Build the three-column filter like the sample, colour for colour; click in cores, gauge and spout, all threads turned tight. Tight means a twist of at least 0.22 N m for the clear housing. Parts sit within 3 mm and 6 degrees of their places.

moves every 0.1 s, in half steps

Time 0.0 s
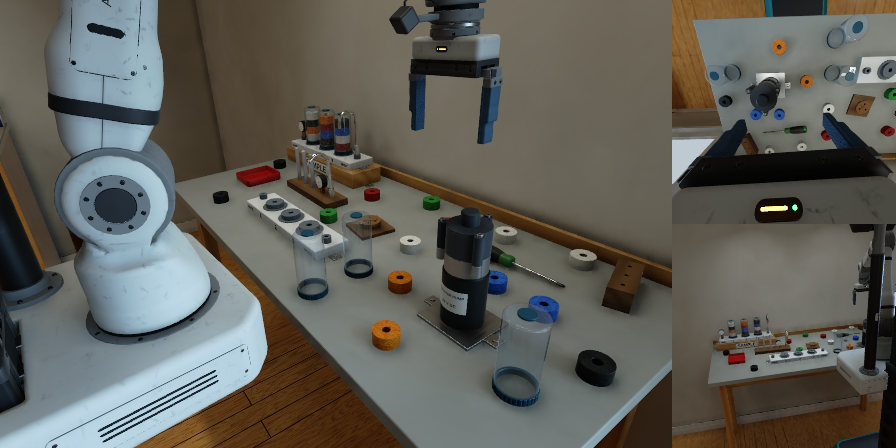C526 R539539399501600500439500579110e459442370

hold
B499500503
B498500512
B496500526
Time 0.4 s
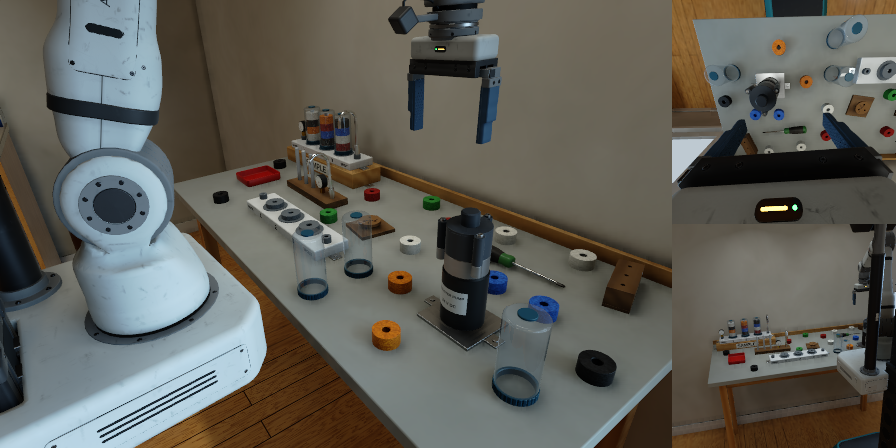C526 R538539400501600500439500579110e459442370

R498500501 B493500542
B491500558
R498498501 B490500571
R499500503 B489501585
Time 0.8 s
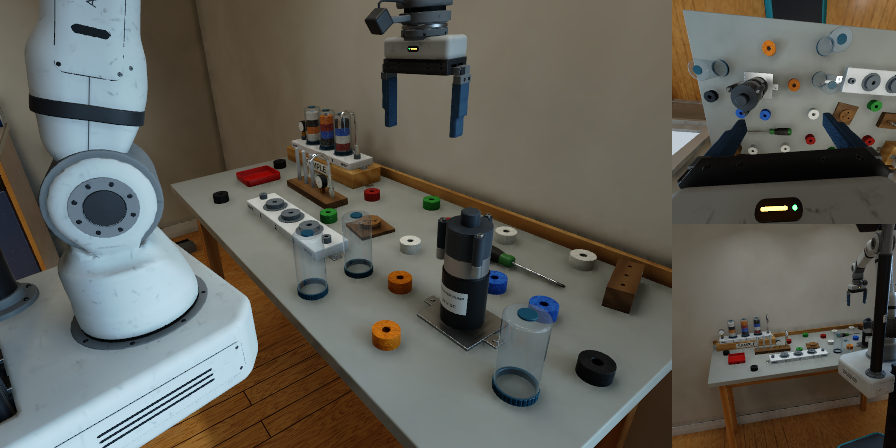C526 R529539410501600500430500571110e454442370

B487501595
R500500500 B486501604
R499498498 B486502611
R499500503500498500500 B486503616
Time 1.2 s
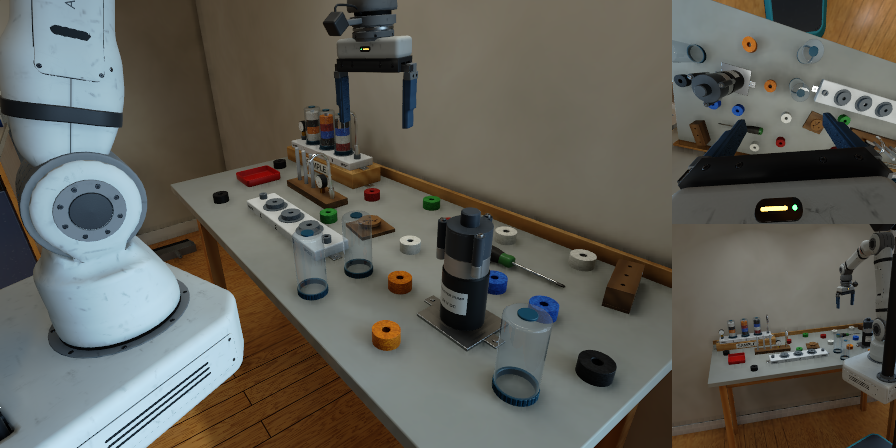C526 R511539426501600500417500556110e447442372

B485502617
R500498496 B486504615
B488506609
B489505603
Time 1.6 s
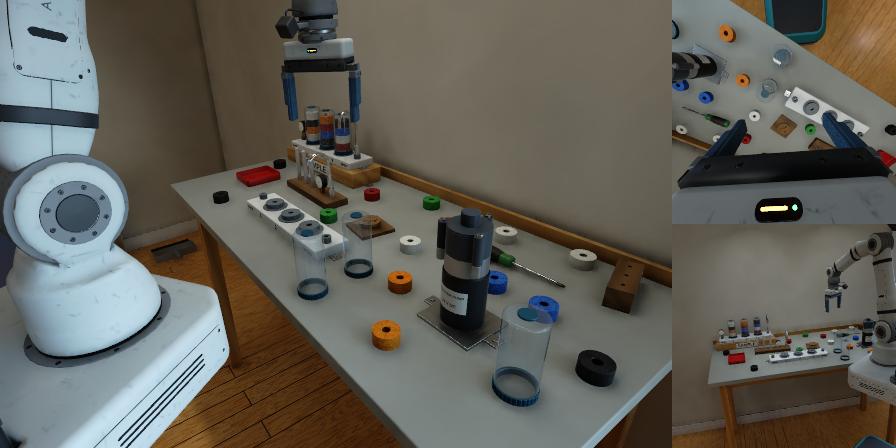C526 R489539439501600500407501536110e438442372

R503500497 B490505594
B494508580
R499502507 B496507565
B498506548
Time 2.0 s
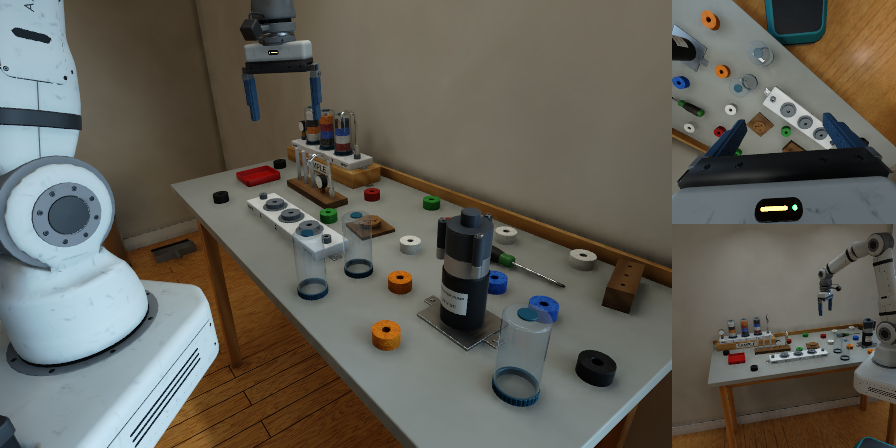C526 R473539445501600500402501521110e432442372

R506500495 B500507531
R500502500500502500500 B504508522
B510508520
B517508522
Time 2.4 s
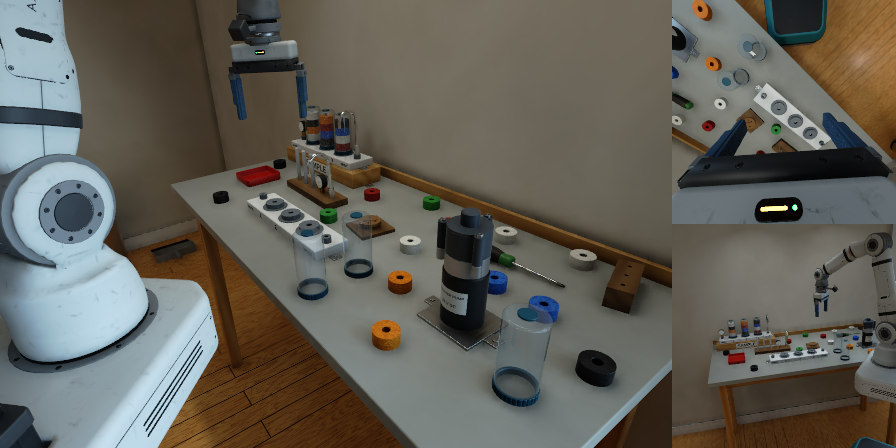C526 R466539451501600501401500515110e429442374

B523508520
B528507521
B534507526
B539507533
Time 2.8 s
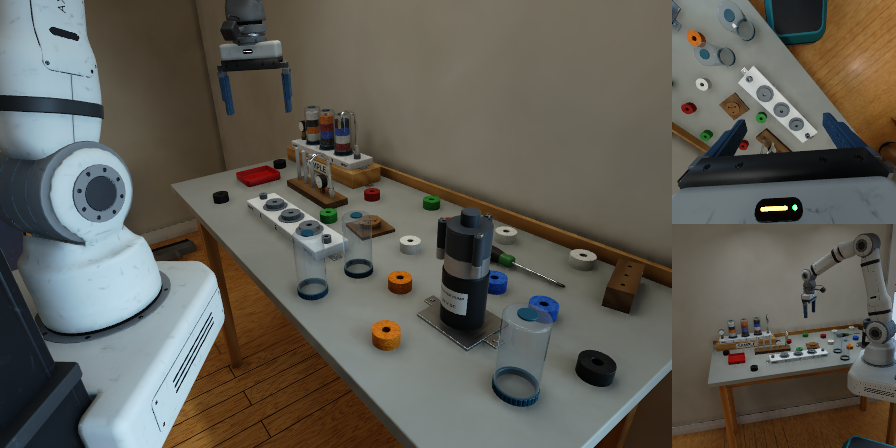C526 R457539468500600501400500506110e427442386

B543507540
B546507547
B549508552
B551509556
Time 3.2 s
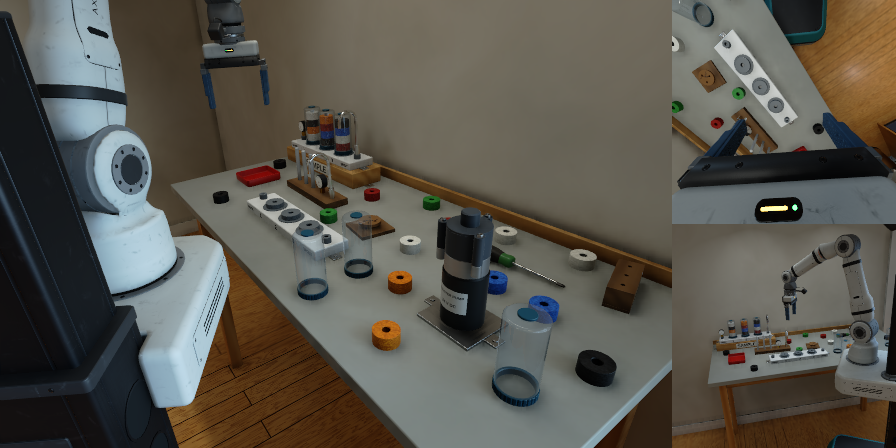C526 R440539492500600501400500493110e422442406

R497500503 B552509559
B552510559
B552511558
B551512558
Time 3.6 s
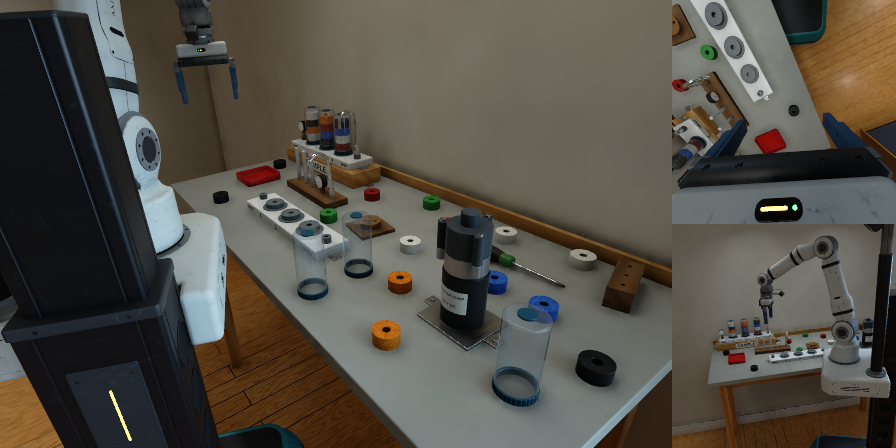C526 R416539517500600500403500476110e413442429

R499500498 B549512556
B546514550
B543515546
B538516541
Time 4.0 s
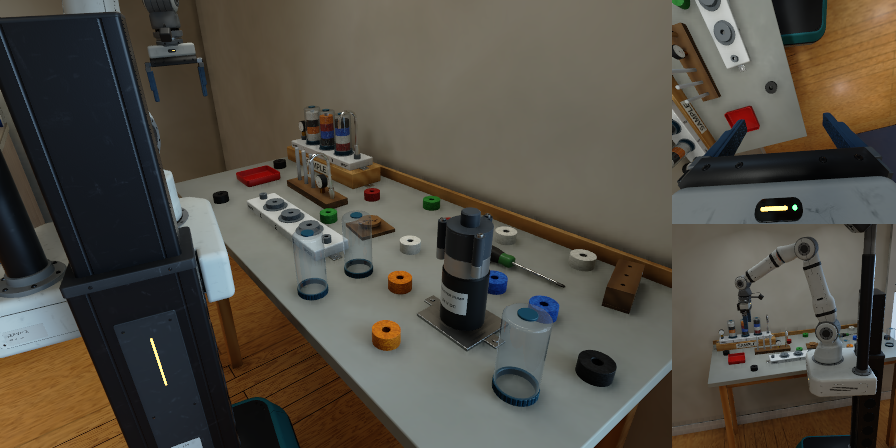C526 R391539535500600501408501461110e402442449

B533516534
B527517527
B521519521
R502500499 B515519514
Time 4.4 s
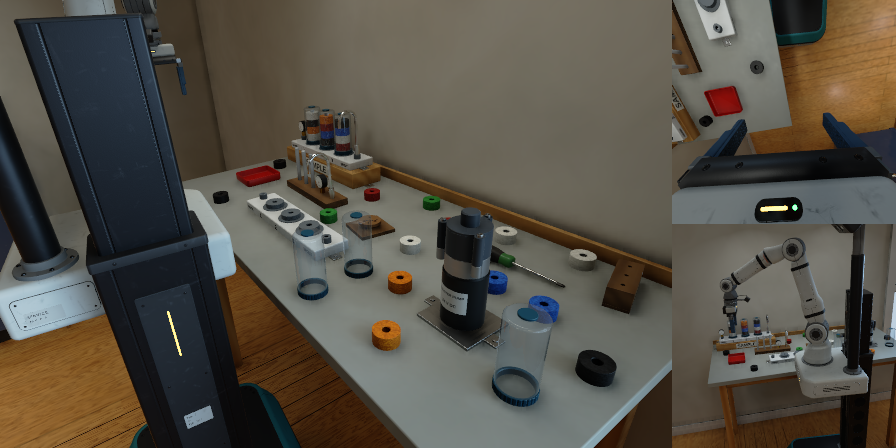C526 R375539545500600501412501452110e393442461

B509520505
B503521496
R502498499
hold
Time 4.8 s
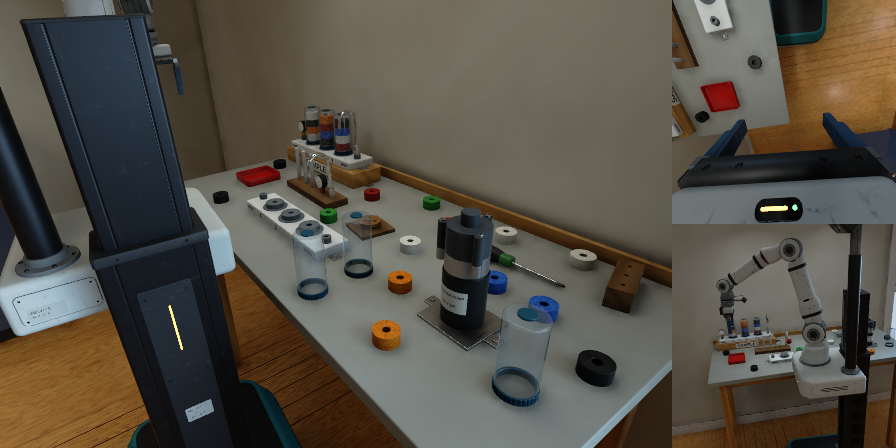C526 R374539547500600501413501451110e391442463

hold
hold
hold
R524508500500512500460 B500500500
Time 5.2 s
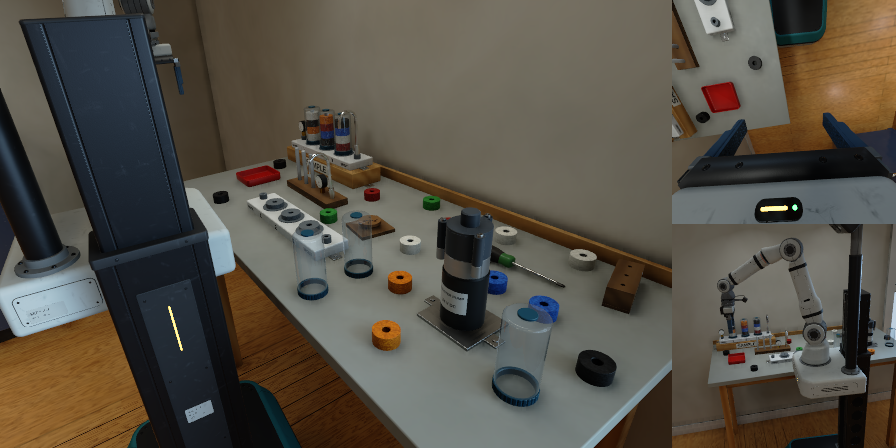C526 R374539546500600501412501452110e391442463

R549518497500524500460
R567526498500532500460
R575528496500536500460
R577528495500536500460
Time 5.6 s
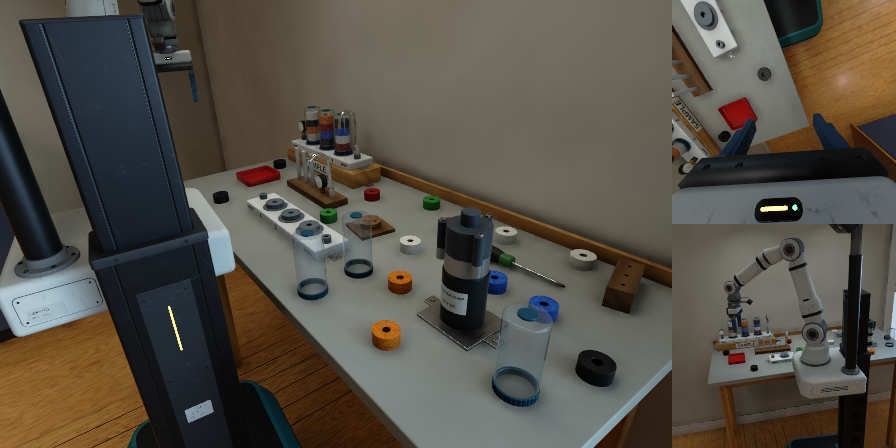C526 R389545546500600501403500475078e394442464

R576530498499536498460
R578530497499538498460
R578530497500538500466
R578530497500536500500
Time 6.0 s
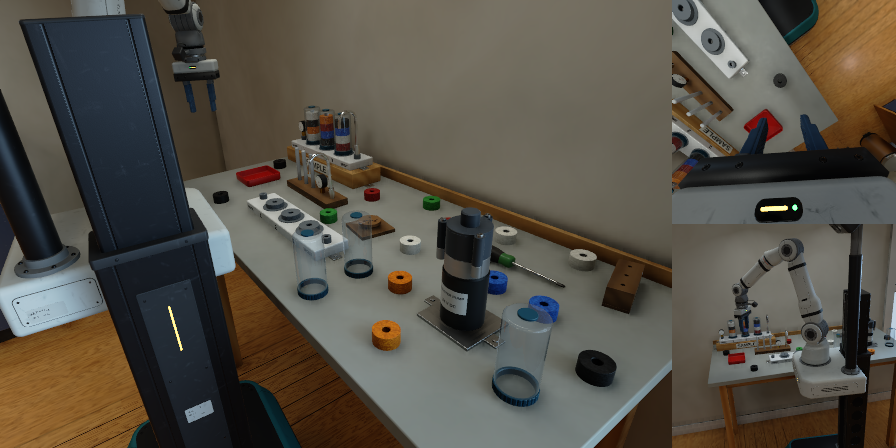C526 R405551545500600500400500502042e398443466

R576530498499536498500
R575528496499538498500
R576528498500538500500
R578528497500536500500
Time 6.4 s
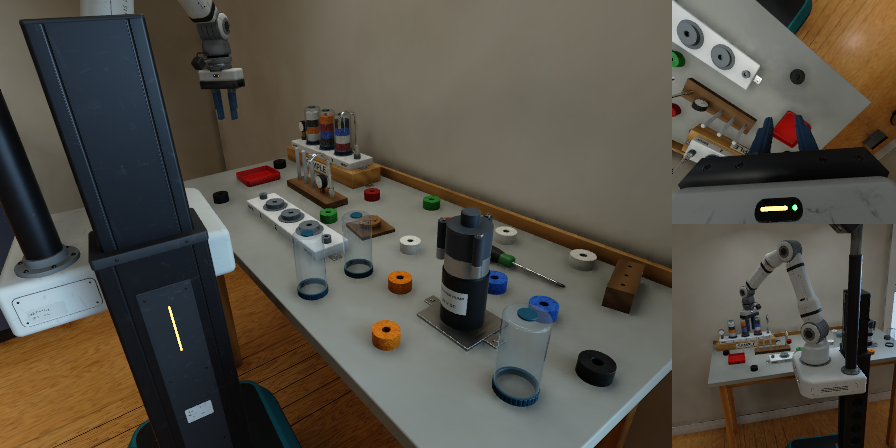C526 R422558545499600500404499529030e404445471

R578530497501536497500
R576530498501536497500
R576530498500538500500
R578528497500538500500
